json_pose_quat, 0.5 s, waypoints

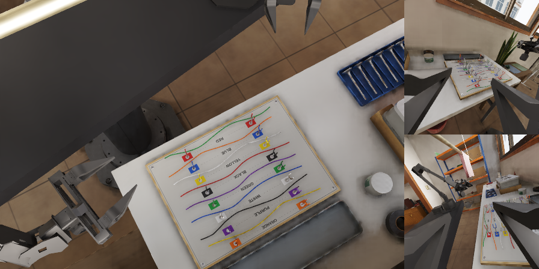R 373 -92 1014, -3 100 -4, 100 3 -8, 66. L 331 382 985, 71 -67 -23, -69 -72 -2, 62. Camera 578 -54 1692, -24 18 -95, 63 78 -1
{"right": {"position": [0.373, -0.092, 1.014], "rotation": [0.519, -0.522, -0.497, -0.461], "gripper": 0.066}, "left": {"position": [0.331, 0.382, 0.985], "rotation": [0.225, 0.725, -0.298, 0.579], "gripper": 0.062}}

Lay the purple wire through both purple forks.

{"right": {"rotation": [0.518, -0.522, -0.497, -0.460]}, "left": {"position": [0.367, 0.334, 0.966], "rotation": [0.196, 0.748, -0.426, 0.470], "gripper": 0.051}}
